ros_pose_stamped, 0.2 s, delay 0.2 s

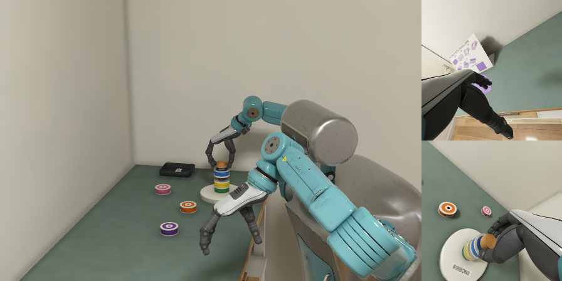R 249 -581 120, 0 0 -100, 80 -60 0, 41, tips 15 19 125, 21 75 126, 4 75 126. L 453 150 204, 0 0 -100, -100 0 0, 96, tips 15 12 123, 21 -106 124, 4 -106 125. Base. Camera 808 1217 773, -27 -92 -29, -96 28 -1
right_pose: {position: {x: 0.2489, y: -0.5806, z: 0.1196}, orientation: {x: 0.893, y: 0.449, z: -0.002, w: 0.000}}
right_gripper: {position: 0.0411}
right_thumb: {thumb_x: 0.0154, thumb_y: 0.0186, thumb_z: 0.1246}
right_index: {index_x: 0.0211, index_y: 0.0748, index_z: 0.1256}
right_middle: {middle_x: 0.0041, middle_y: 0.0745, middle_z: 0.1255}
left_pose: {position: {x: 0.4535, y: 0.1496, z: 0.2044}, orientation: {x: 0.707, y: -0.707, z: 0.000, w: 0.000}}
left_gripper: {position: 0.0960}
left_thumb: {thumb_x: 0.0152, thumb_y: 0.0120, thumb_z: 0.1231}
left_index: {index_x: 0.0212, index_y: -0.1057, index_z: 0.1242}
left_middle: {middle_x: 0.0041, middle_y: -0.1062, middle_z: 0.1253}
base: {forward: 0.0000, left: 0.0000, turn_left: 0.000}

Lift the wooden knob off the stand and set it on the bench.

right_pose: {position: {x: 0.2484, y: -0.5806, z: 0.1196}, orientation: {x: 0.898, y: 0.439, z: 0.000, w: 0.000}}
right_gripper: {position: 0.0393}
right_thumb: {thumb_x: 0.0153, thumb_y: 0.0221, thumb_z: 0.1246}
right_index: {index_x: 0.0211, index_y: 0.0718, index_z: 0.1256}
right_middle: {middle_x: 0.0041, middle_y: 0.0716, middle_z: 0.1255}
left_pose: {position: {x: 0.4535, y: 0.1496, z: 0.2047}, orientation: {x: 0.707, y: -0.707, z: 0.000, w: 0.000}}
base: {forward: 0.0001, left: 0.0001, turn_left: 0.000}
